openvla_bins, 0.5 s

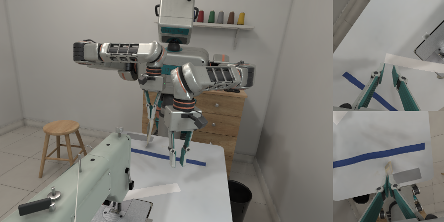R -67 17 906, -8 94 32, -97 -15 20, 1. L 37 160 662, -7 94 32, -95 3 -31, 23. Camera 1226, 7 -94 -32

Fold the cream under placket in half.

176 182 133 128 128 128 3 128 128 128 128 128 128 42
